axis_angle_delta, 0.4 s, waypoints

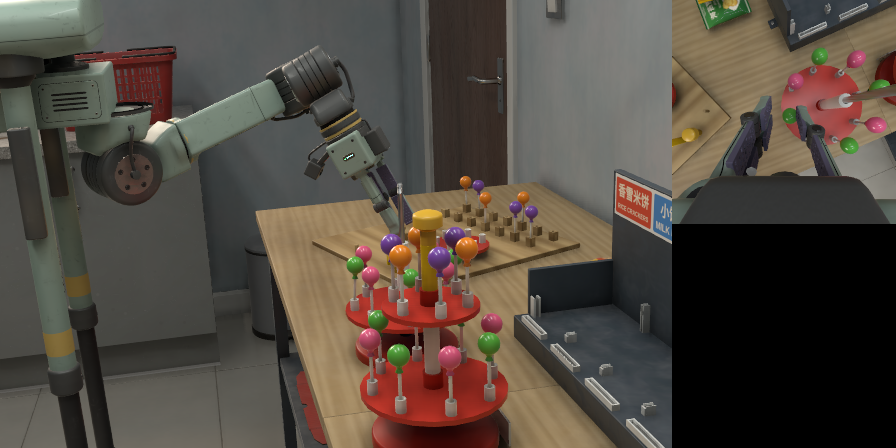R 638 -280 176, 43 -17 -89, -41 -91 -2, 31. Base. Camera 358 -1520 544, 14 95 -28, 98 -17 -6

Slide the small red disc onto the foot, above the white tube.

position: 8.3 13.0 1.0; rotation: -0.07 -0.14 0.99 8.9
base: 0.0 0.0 0.0
